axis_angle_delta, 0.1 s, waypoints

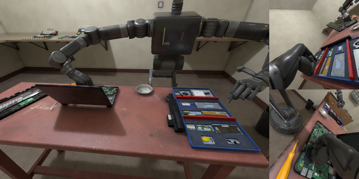R 405 -523 7, 0 0 -100, -1 100 0, 0, tips 18 37 106, 19 54 108, 7 45 65, -10 42 58, -22 41 53. L 536 188 76, 32 -53 -79, -41 67 -62, 0, tips 22 -44 80, 18 -45 124, 6 -43 75, -10 -40 67, -22 -38 60. Base. Camera 977 -155 399, -83 -11 -54, -12 99 -2

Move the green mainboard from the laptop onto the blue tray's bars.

right position: -0.1 -0.1 1.8; rotation: 0.99 -0.15 0.00 3.3; gripper: 0.1; thumb: 0.3 2.1 -1.4; index: 0.4 -1.9 -1.5; middle: 0.0 0.0 0.0; ring: 0.0 0.1 -0.1; little: 0.0 0.0 0.0
left position: 0.0 0.0 0.0; rotation: 0.53 0.41 0.75 0.2; thumb: 0.0 -0.1 0.0; index: 0.0 -0.2 0.1; middle: 0.0 0.0 0.0; ring: 0.0 0.0 0.0; little: -0.1 0.0 0.0
base: 0.0 0.0 0.0
